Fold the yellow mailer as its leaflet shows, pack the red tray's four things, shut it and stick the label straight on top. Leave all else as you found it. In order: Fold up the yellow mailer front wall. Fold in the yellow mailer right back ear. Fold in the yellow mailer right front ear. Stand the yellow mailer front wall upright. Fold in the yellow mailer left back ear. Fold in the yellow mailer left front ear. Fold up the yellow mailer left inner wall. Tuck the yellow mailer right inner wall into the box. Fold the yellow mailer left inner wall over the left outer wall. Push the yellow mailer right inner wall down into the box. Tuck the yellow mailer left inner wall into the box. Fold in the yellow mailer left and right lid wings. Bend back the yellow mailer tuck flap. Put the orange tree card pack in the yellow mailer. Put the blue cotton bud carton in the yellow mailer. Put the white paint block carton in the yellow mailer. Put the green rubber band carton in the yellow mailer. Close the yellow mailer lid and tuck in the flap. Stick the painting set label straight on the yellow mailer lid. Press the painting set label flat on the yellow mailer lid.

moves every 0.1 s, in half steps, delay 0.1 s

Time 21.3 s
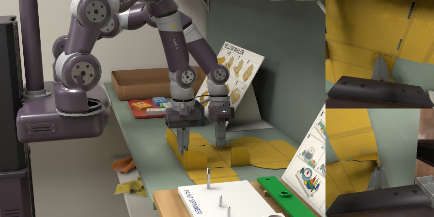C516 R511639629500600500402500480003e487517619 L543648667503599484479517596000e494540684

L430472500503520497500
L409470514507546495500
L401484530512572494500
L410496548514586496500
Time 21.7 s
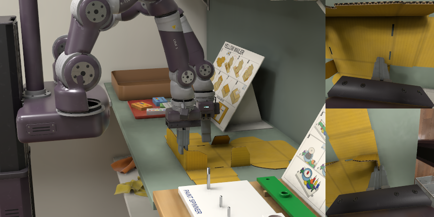C516 R511639629500600500402500480003e487517619 L529644668503599486503514599000e489531683

L419502558515588497500
L426504566513588497500
L423506569511588499500
L423506569510588500500
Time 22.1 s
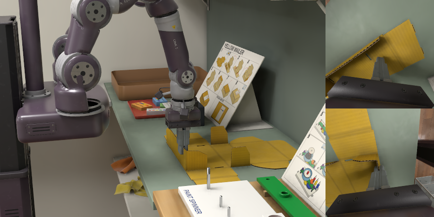C516 R511639629500600500402500480003e487517619 L512644681501600494561504579000e483524687

L422508561510586500500
L419510527507578501500
Re504508501 L423508487504564501500e492492481
L455504445502540501500
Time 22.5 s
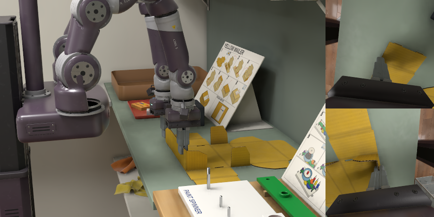C516 R511639629500600500402500480003e487517619 L496647689500600499594500533000e479522692

L489502424500516500500
L506502443500504500500
hold
hold
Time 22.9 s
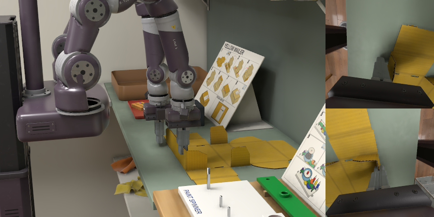C516 R511639629500600500402500479003e487517619 L493647678500600500598500521000e479522682

L500498500
L506498502
L535498513
L566498520500502500500
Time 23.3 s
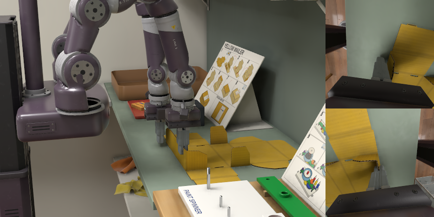C516 R511639629500600500402500479003e487517619 L494647678500600500598500521000e479522682

L582498500
L581498470
L556498440
L528498422
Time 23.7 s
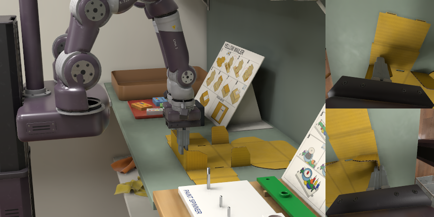C516 R511639629500600500402500480003e487517619 L510647676499600500598501520000e483525683

L493498417
L465500425
L465500454
L488496483
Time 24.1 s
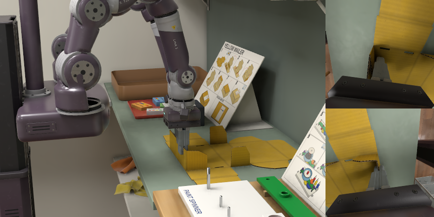C516 R511639629500600500403500478003e487517619 L508647660500600500598500520000e482526672

L526484490
L559466491500500500500
L568440509
L560424531500500500540
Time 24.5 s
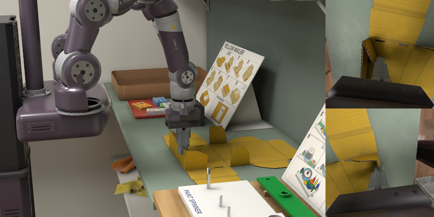C516 R511639629500600500402500479003e487517619 L516642658500600500598500520000e481526671

L560434549500500500540
L570456562500500500540
L578478572502500501540
L580494573503498500540
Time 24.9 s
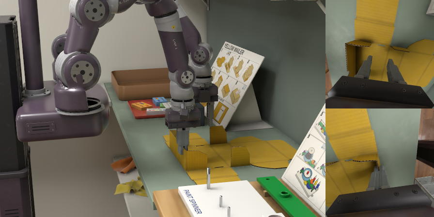C516 R511639629500600500402500479003e487517619 L529630669500600499598501520059e482522679

L558522552501498498515
L530548527501500498506
L512568510
L503574503
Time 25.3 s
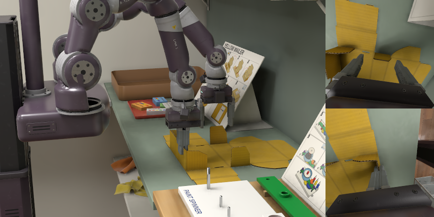C516 R511639629500600500402500479003e487517619 L540636678499600500598501520090e489530685

R498508499500502500500 L488550498
R498508499500504500500 L474514494
R501508498500506500500 L465478492
R501508498500508500500 L459460493
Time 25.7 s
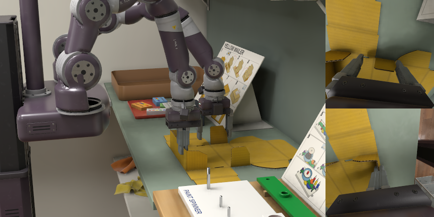C516 R511639629500600500402500479003e487517619 L538643677500600500598500520090e492535684

L451458491499500502500
L442466489
L442476489
L439490489499500507481
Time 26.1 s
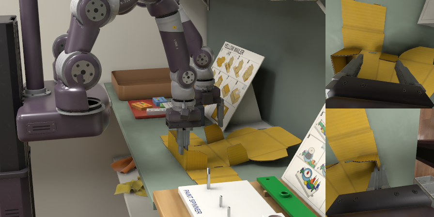C516 R511639629499600500402499479003e487517619 L530634676503600500598497520091e485524684

R501508498500508497500 L439506489
R501508498500506497500 L441518490
L458524494
L478522498
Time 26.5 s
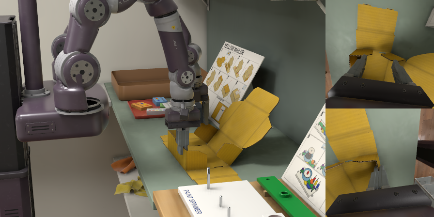C516 R511639629500600500402500478003e487517619 L520632673504600501598496520072e479519682

hold
hold
hold
hold
L493518502498496506500
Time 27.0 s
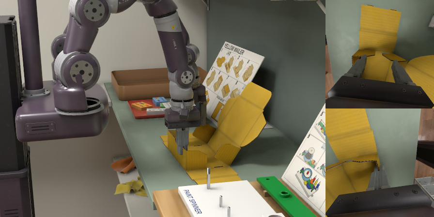C516 R511639629500600500402500478003e487517619 L519632673503600501598497520072e479518682

L492520501498492506488
R503506500 L490522500
L490522500499496507486
L489524501
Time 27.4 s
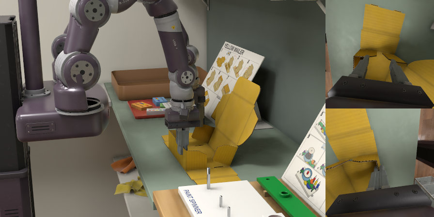C516 R511639629500600500402500479003e487517619 L518633673502600501597497524046e479518682

L490520500499500504485
L488520498497500503500
L488522498497500503488
L488522498
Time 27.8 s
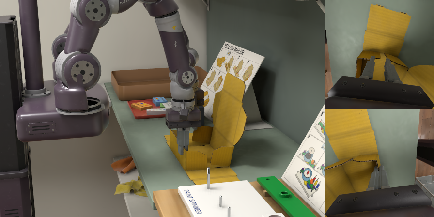C516 R511639629500600500402500482003e487517619 L516636673500600500597500524019e480520681

R500506497
hold
hold
L500484503
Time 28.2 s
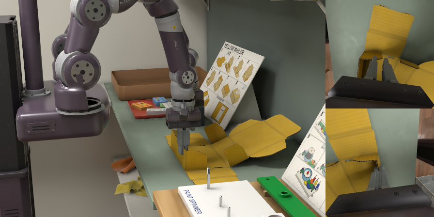C516 R511639629500600500402499482003e487518619 L516636673499600500597501524018e480520681

L513454506501500498504
L554452510501504498500
L588472515501506498540
L600494520500506500500
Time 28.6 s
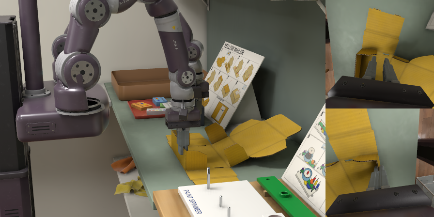C516 R511639629500600500402500482003e487517619 L523629674499600500598501522037e479517683

L587512520500506500536
L554546510
L520572504
R498506499501502498500 L491558498
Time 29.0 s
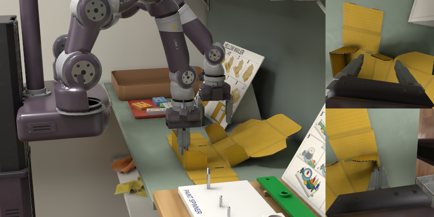C516 R511639629500600500402500482003e487517619 L538634677499600500598501519088e488528685

R500506500500504500500 L475524495500500497497
R500506500500504500500 L468494492
R501506498500506500500 L458484492500502503492
L454486493
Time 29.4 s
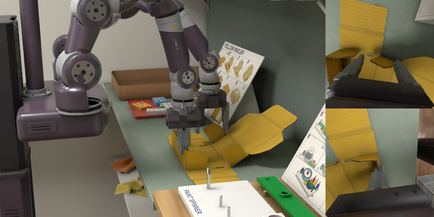C516 R511639629500600500401500483003e487517619 L535637676502600500598498519079e488529684

L451492494501500506493
L452496492
L451502491499500507497
R500506500501504498500 L452508492
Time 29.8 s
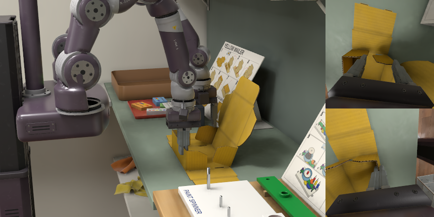C516 R511639629500600500401499483003e487518619 L527634675502600501598498519070e483523683

R500506500501502498500 L454512493
L470510496
hold
hold
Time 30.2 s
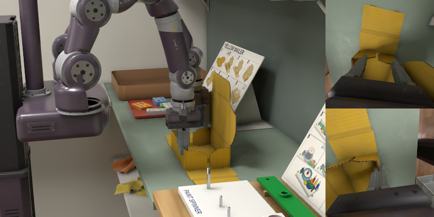C516 R511639629500600500402500482003e487517619 L521635674501600500598499519070e481521682

hold
L491508495
L492508494
hold
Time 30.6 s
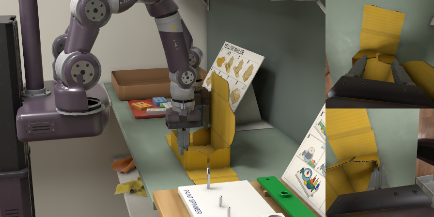C516 R511639629500600500402500482003e487517619 L521635673501600500598499519070e481521682

R503506500500504500526
hold
R500504500
hold
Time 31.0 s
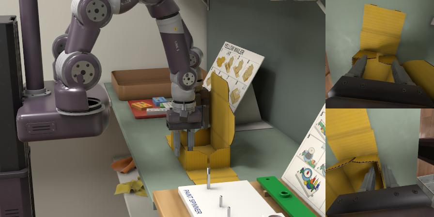C516 R512640629499600500401499483029e488518619 L521635673501600500598499519070e481521682

R498490499501502498500
R501462498500508500500
R504436498499518502500
R515448494496542502500
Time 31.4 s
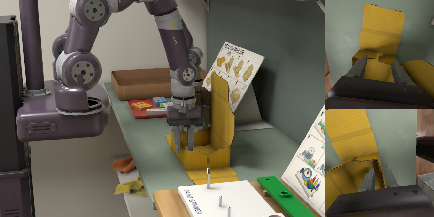C516 R512635629500600500401500488029e486516618 L521635673501600500598499519070e481521682

R527476489495570503500
R534496487493586505500
R537500486493590505500
R535500485492590504500
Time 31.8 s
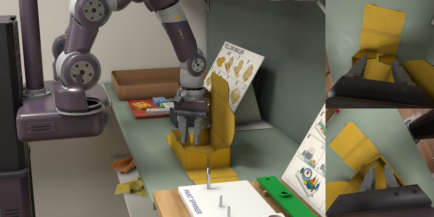C516 R518630627496600497407498537029e485513617 L521635673500600500598499519070e481521682

R534500487492590504503
R534500487492588504500
R534504487493586505500
R529518487495574503500
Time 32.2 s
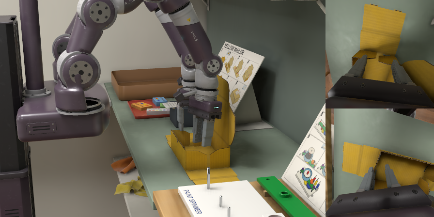C516 R525630624491599496449498586032e491517615 L521635673501600500598499519070e481521682

R522538492496556502500
R508570496497532500500
R499588502498512499491
R495572503
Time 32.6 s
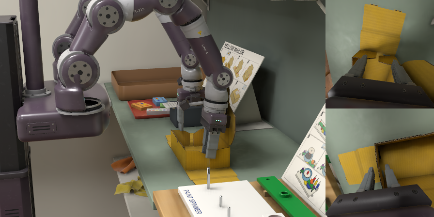C516 R529641622487599497482500598032e499525615 L521635673501600500598499519070e481521682

R496544502501498498471
R497518500
hold
hold
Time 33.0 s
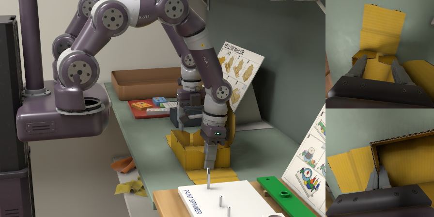C516 R529648623488599498482500598006e503532616 L521635673501600500598499519070e481521682

hold
R497514500
R497518500 L493504499
L492488504
L490474515499498502500
L489478542499484502500
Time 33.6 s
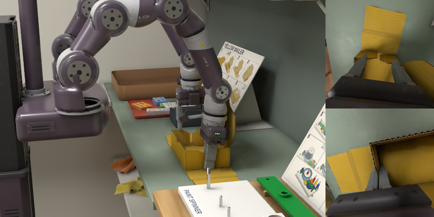C516 R529648623488599498482500598006e503532616 L520633674500600500598500519070e480520682

L481498567497466503497
R496518499 L483514569496442505500
L489520555496422505493
L492522545497414503500
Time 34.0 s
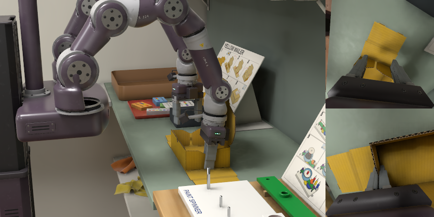C516 R529648623488599498482500598006e503532616 L516633686499600497588503548061e479518689

L492522542496412502495
L492522542495412503500
L492522542495412503495
L492522542496412505500
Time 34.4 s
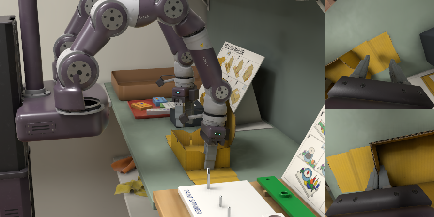C516 R529648623488599498482500598006e503532616 L515638695499600493541507591051e480520697

L491524539496416505495
L495536532496432502500
L497548523497452500500
L498544512500476500500
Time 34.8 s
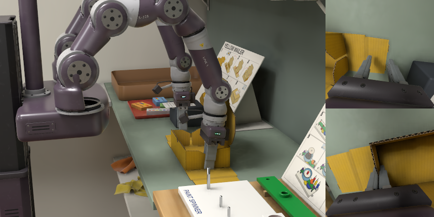C516 R529648623489599498482500598006e503532616 L513645703502599489488511599046e482524704

L499532502
hold
L500506497500502500497
hold
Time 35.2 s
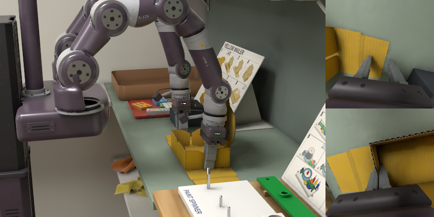C516 R529648623489599498482500598006e503532616 L513649704502599490481510598046e485528705

hold
hold
hold
L507504485
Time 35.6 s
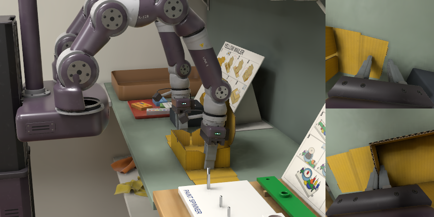C516 R529648623489599498482500598006e503532616 L513650704502600491481510598044e485529705

L513504475
L513504475
L510500482
L506490489
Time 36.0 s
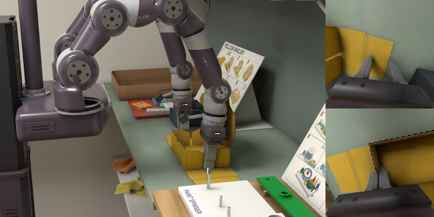C516 R529648623489599498482500598006e503532616 L514650701502600491481509598045e486529703

L504474488
L505456481
L506446474
L509448464
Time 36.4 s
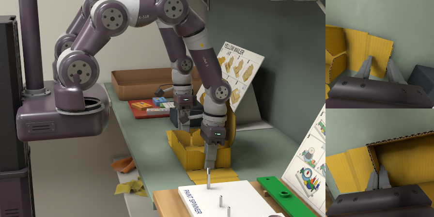C516 R529649623489599498482499598007e503532616 L515644700502600490481510598044e484525702

L508458462
L500482497
L494508539
L492546545
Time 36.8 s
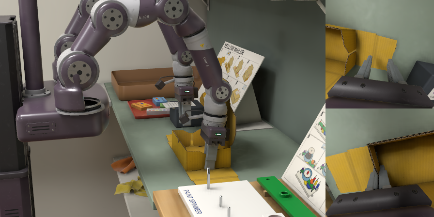C516 R530649623489599498482499598007e503532616 L515637697502599490482510598043e480520699

L496566527
L498538499
L504494480503502500500
L505464468507502501500
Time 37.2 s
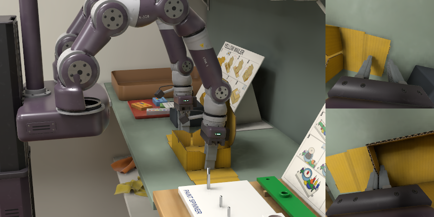C516 R530649623489599498482500598007e503532615 L515646701502599489482511598043e484527704

L506458464512500502500
L507464459514500501500
L507474459513500503460
L504486473509500502460
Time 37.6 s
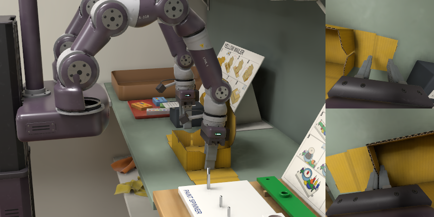C516 R530649623489599498482500598007e503532616 L516639694501600498482502598043e482521696

L503494490503500500466
hold
L501494498
L502468491
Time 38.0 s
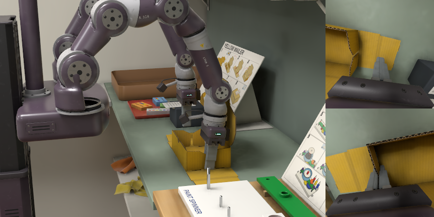C516 R530649623489599498482499598007e503532616 L516637691500600500482500598000e481520693

L504438480
L506426464
L510434446
L512452432
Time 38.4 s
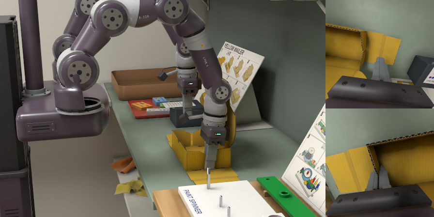C516 R530649623489599498482500598007e503532616 L517625686501600500482500598000e476514691

L513468428500500503526
L509484451
hold
hold
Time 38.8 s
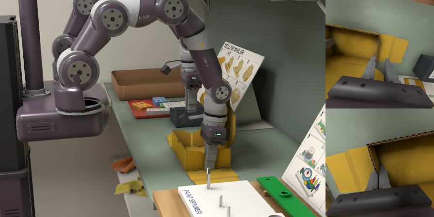C516 R530649623489599498482499598007e503532616 L519620674500600500482499598026e473511684

L498500509496500499500
L490494554484500497500
L479490604471500494500
L473510635464500494500
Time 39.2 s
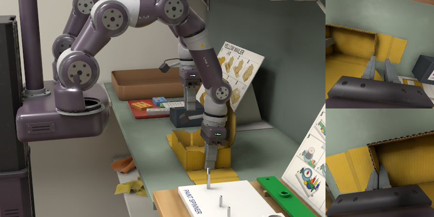C516 R530649623489599498482499598007e503532616 L518619682501600493482507598026e473510688

L473532635464500494500
L483528584477500497500
L493512531
R494516495
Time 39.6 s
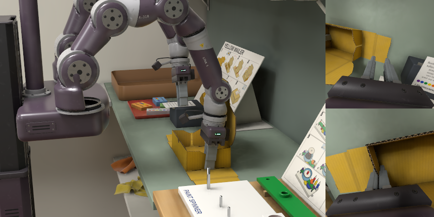C516 R530649623489599498482500598007e503532615 L514623704505596471483529594026e471512708

hold
hold
hold
L501498498
hold
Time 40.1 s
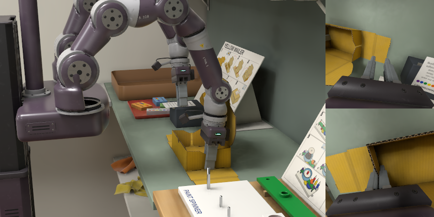C516 R530649623489599498482499598007e503532616 L514623704505596472483528594026e472512709

hold
hold
L505552494514500501500
L509602489527500504513
L507618488525500505500
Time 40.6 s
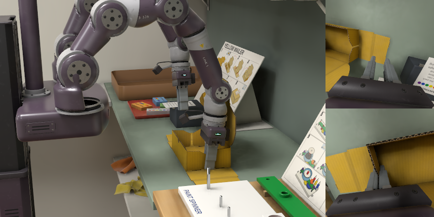C516 R530649623489599498482499598007e503532616 L515630703504598479483522596026e474514708

L505602491517498501518
R494518498 L499572494510498500500
R494520498 L498542496
L501518498501500498500
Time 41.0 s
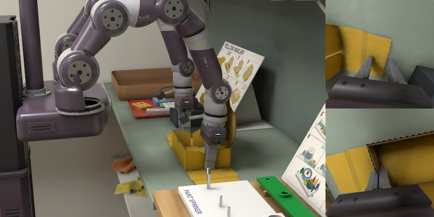C516 R530649623489599498482499598007e503532616 L515649702501599489481511598044e485528704

hold
hold
L500504490
L502504481
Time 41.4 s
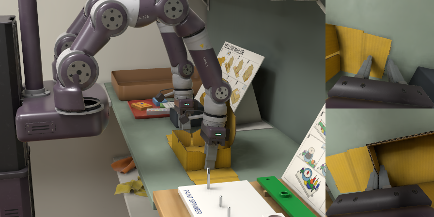C516 R530649623489599498482499598007e503532616 L515649702502599490481510598044e486529704

L502504481
L503502487
L503492490
L504482488
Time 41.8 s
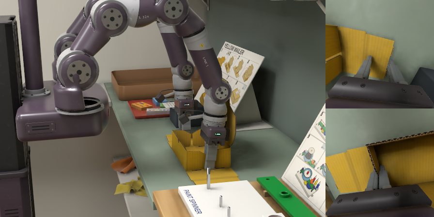C516 R530649623489599498482500598007e503532616 L515649700502600491481509598045e486529702

L504470485
L505464481
L506462474
L507462469
